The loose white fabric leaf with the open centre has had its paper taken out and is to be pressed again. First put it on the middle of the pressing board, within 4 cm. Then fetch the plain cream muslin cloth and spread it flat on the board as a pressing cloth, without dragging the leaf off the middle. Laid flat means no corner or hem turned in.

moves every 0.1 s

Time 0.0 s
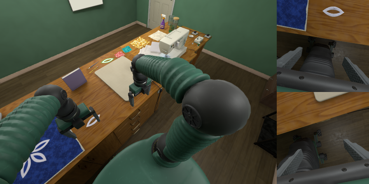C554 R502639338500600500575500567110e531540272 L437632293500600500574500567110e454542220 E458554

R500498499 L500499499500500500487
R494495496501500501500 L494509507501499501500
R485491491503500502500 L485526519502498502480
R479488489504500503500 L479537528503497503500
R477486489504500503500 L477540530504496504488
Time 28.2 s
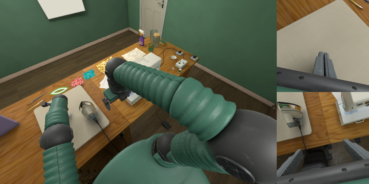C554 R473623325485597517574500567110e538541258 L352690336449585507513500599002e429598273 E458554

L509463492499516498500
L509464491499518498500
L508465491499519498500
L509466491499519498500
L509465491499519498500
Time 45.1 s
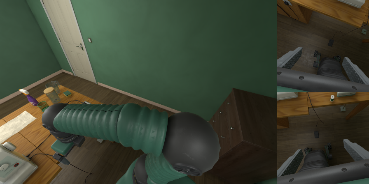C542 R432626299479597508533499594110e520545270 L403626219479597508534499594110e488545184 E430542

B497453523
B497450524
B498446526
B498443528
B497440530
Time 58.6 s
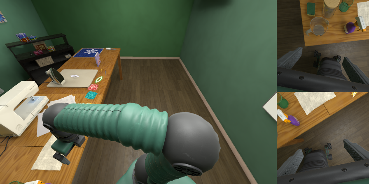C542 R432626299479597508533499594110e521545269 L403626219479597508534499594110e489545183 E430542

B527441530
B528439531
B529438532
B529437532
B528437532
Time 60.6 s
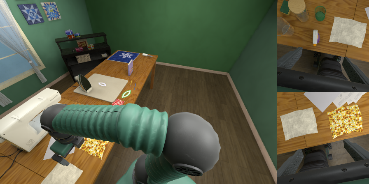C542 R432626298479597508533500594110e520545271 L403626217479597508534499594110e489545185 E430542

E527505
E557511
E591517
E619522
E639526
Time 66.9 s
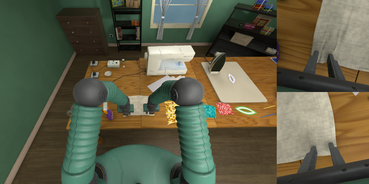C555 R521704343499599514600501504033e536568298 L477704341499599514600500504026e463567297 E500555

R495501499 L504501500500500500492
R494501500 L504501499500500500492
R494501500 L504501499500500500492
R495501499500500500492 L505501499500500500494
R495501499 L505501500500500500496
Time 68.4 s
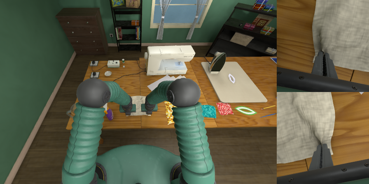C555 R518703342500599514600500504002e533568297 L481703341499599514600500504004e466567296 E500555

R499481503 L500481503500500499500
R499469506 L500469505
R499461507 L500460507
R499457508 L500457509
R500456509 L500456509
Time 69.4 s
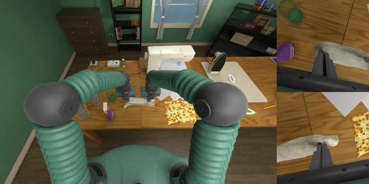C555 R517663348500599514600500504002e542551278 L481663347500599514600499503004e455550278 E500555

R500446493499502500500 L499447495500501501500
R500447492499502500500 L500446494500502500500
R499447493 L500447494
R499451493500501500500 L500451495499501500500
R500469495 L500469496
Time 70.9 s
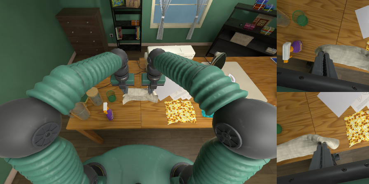C555 R517632344500599514600500501002e544544264 L480633344500599513600500501004e453544264 E500555

hold
hold
hold
B500498500
B501494500
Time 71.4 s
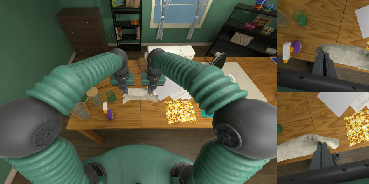C555 R517632344500599514600500501002e545544264 L481633344500599513600499501004e454544264 E500555

B502488500
B503483500
B504478500
B505473500
B505469500
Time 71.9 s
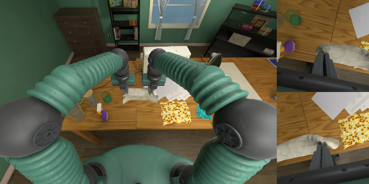C555 R518632344500599514600500501002e544544264 L481633344500599513600499501004e453544264 E500555

B506465500
B507460500
B508456500
B508452500
R502499499 B509449500
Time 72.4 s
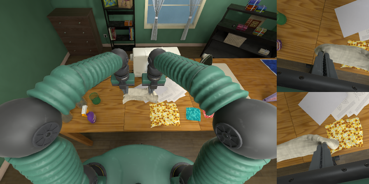C555 R518632344500599514600500501002e546544264 L481633344500599513600499501004e455544264 E500555

B509445499
B510442499
B511439500
B511437500
B511434500
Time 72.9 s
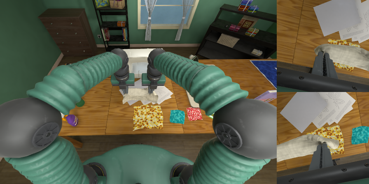C555 R518632344500599514600500501002e541544263 L481633344500599513600500501004e451544264 E500555

B512432500
B512431500
B512430500
B512429499
B512428499
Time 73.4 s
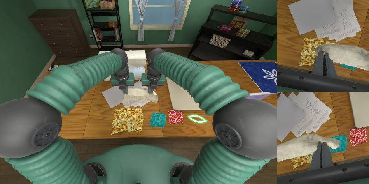C555 R517632344500599514600500501002e541544263 L481633344500599513600500501004e450544264 E500555

B513428500
B513428500
B512428500
B512429500
B512430500
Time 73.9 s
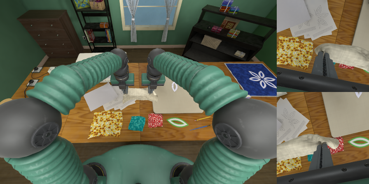C555 R517632344500599514600500501002e544544264 L480633344500599513600500501004e453544264 E500555

B512432500
B511434500
B511436499
B511438499
B510441500
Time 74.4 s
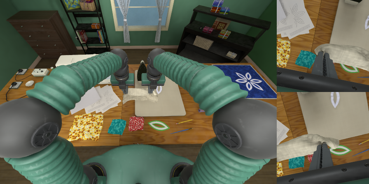C555 R517632344500599514600500501002e540544264 L480633344500599513600500501004e450544264 E500555

B509445500
B509448500
B509451500
B508455500
B507460500
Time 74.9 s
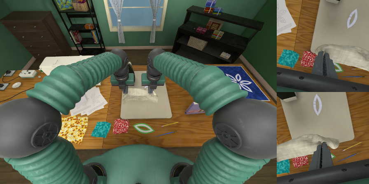C555 R517633344500599514600500501002e541544264 L480633344500599513600500501004e450544264 E500555

B506464500
B505468500
B505472500
B504477500
B503482500
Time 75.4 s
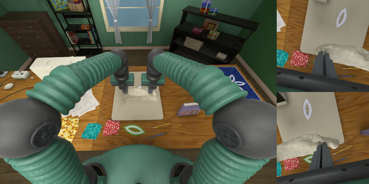C555 R516633344500599514600500501002e542544264 L480633344500599513600500501004e451544264 E500555

B502487499
B502492500
hold
hold
hold
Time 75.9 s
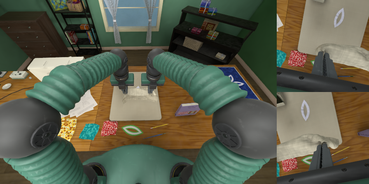C555 R516632344500599514600500501002e544544264 L480633344500599513600500501004e453544264 E500555

hold
R501499499500501500500
hold
hold
hold
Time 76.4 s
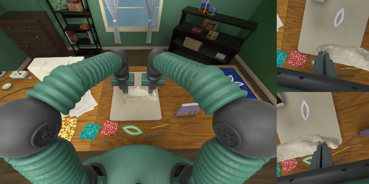C555 R517633344500599514600500500002e544544264 L480633344500599513600500501004e453544264 E500555

hold
hold
hold
hold
R503504517505501499500 L503504519505501500500
R506510536509503499500 L506510540509503499500
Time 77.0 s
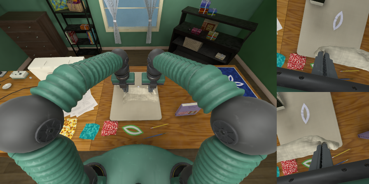C555 R518634350501598518600499499002e544544266 L481634350500598518600500500004e454545267 E500555

R507514546511503499500 L508514550511504498500
R507514547512503499500 L507514551512504498500
R507512544513504499500 L507512549513503499500
R507510543513504499500 L508511547513503499500
R507511543512503498500 L508511548513504498500
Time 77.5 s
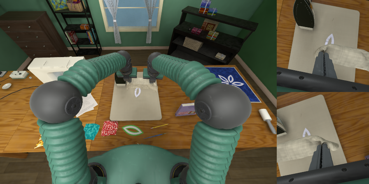C555 R521641373505593537600498492002e542550277 L485642376504593537600498493002e455552281 E500555

R507512545512503498500 L508511549513504498500
R507512545513503499500 L508512550513503499500
R507511544513503499500 L508511549513503499500
R507510543513503498500 L507510548513504498500
R507510544513504498500 L508510548513504498500
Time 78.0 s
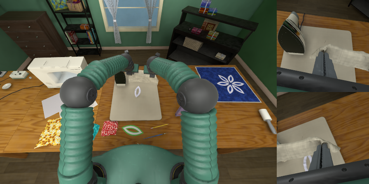C555 R525649397510583555599498486002e537558288 L489648402510583555599498486002e457563294 E500555

R506511544513504499500 L507511548513503499500
R507511544513503499500 L507511548513503499500
R508511544513503499500 L508511548513504498500
R506511541511503499500 L507511545512504499500
R503516527505503500500 L504517532506503500500
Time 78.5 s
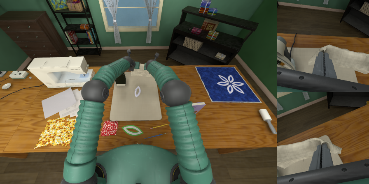C555 R528656419515571569598500479002e530573300 L492656427515571569598500479002e460581306 E500555

R501522510499503501500 L502522515499503501500
R498523491492502502500 L497522493492502502500
R494520476487500503500 L494520476487500503500
R493517468485499504500 L493518468485500504500
R493518467485500504500 L493518467485500504500
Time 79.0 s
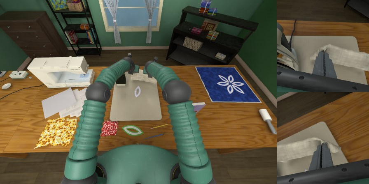C555 R526668411512583554597500478002e533578304 L490668420512583554597500477002e459589311 E500555

R493519468485500504500 L493519467484500503500
R493519468484500504500 L493519467484500503500
R493518468485500503500 L492518468485500504500
R493517468486500503500 L493517467487500504500
R493516468488500503500 L493516468488500503500
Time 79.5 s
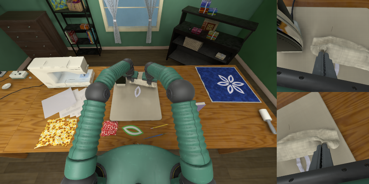C555 R523677396508594532597500477002e537579305 L487677404507594532597500478002e459590311 E500555

R493516470490500503500 L493515470490500502500
R493515472492500502500e505503502 L493516471492500502500e493500501
R494515473493500501500 L493515473493500502500e493499500
R495514474494500501500 L494514474494500501500
R495514475495500501500 L495514474495500500500
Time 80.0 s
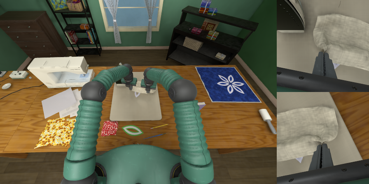C555 R519687380504598517597500478002e538578305 L483687389504598518597500478002e456587310 E500555

R494514476497500502500 L495514476496500500500
R494514478497500503500 L496513479496500499500
R494512485499500505500 L499512484497500497500
R494511492500500506500 L502511489498500495500
R494509497501500505500 L505510493498500495500
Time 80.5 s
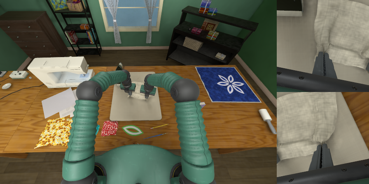C555 R516694373498599515597505478002e540578305 L482694381508599513597495478002e452586310 E500555

R493508499501500504500 L507508496499500495500
R492507500501500504500 L508506497499500496500
R492506501501500504500 L507505496499500496500
L505503497
R499500500
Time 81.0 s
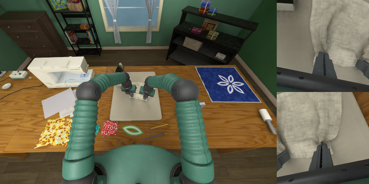C555 R513698373492598516597512478002e542580307 L486698379515598511597488478002e450588311 E500555

hold
hold
R500498499
hold
hold
L501499500
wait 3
R500500499 L500500499
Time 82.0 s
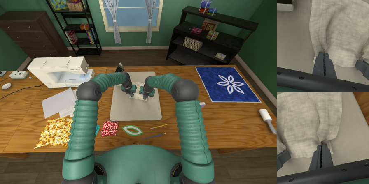C555 R513698373492598516597512478002e541580307 L486698380515598511597488478002e451589311 E500555

R500502499 L500502499
R500504499 L500504499
R500505499 L499506499
R500499499 L500499499
hold
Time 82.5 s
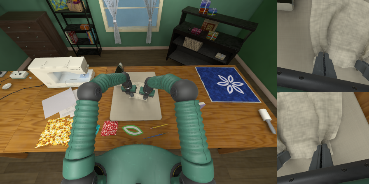C555 R513699374492598517597512478002e541581308 L486699380515598511597488478002e451590312 E500555

R500499500
L500499499
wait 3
L499499499
hold
R502500499 L497500499
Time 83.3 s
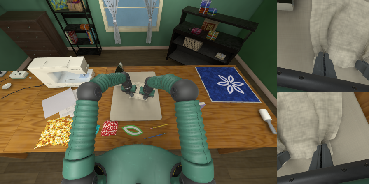C555 R513699373492598516597512478002e541581307 L486699380515598511597488478002e451589311 E500555

R506500498500500500506 L494500500500501500506
R510500497 L492500501
R510500497500500500514 L491499502500500500511
R509501497 L490500502
R509502497500500500510 L490501502500500500510
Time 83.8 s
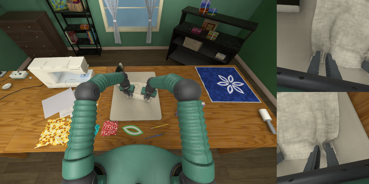C555 R516699373491598516597512478016e544580307 L482699381515598511597488477016e448590312 E500555

R510502496 L491501501
R510502495500500500507 L491501501500500500507
R510502494 L490501500
R509503494 L489502498
R506502492 L491502495
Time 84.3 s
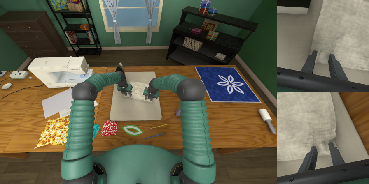C555 R520699371491598517597512478032e546578306 L478699381515598511597487477033e445589312 E500555

R503502489 L494501491
R500502488 L496501489
R498501488 L496501489
R499501490 L497500491
R500501494
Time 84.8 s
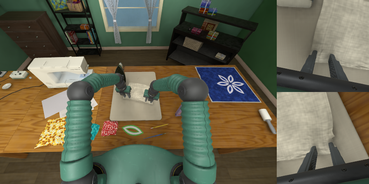C555 R520699367491598517597512478033e546575304 L476699377515598511597488477033e444586310 E500555

hold
hold
R501487498 L499486499
R501473498 L499472498
R501464497 L499464496500499501500
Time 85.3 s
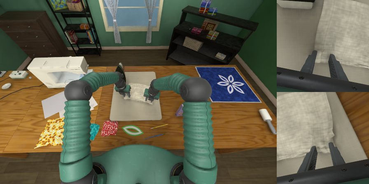C555 R521694366492598517597512478033e547571301 L475694376515598511597488477033e443582307 E500555

R503464495500499500514 L497464494500499501514
R508461493499497499500 L493461488500498501500
R513458490499496498522 L488457483500496502529
R515455486499495497500 L485455477500494503500
R518455483499494497518 L482455473500494503517
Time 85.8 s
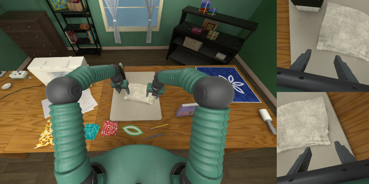C555 R525675362493598516598510482063e550559290 L472675371512599512598490482063e443566296 E500555

R519455482499494497500 L481455472500494504500
R520455483499494496517 L481455473500494504518
R520455484499494496500 L482455473499493504500
R520455484499494497517 L481455473499493503518
R519455484499494497500 L481455473499494503500
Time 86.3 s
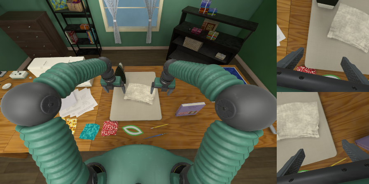C555 R536649353497599515600503494108e553548274 L461649356504599514600497495109e444550276 E500555

R518458485499494496500 L483457474500495503500
R511473490 L489473483500496503500
R504490496499498499500 L496490494
hold
R500500502499500500500
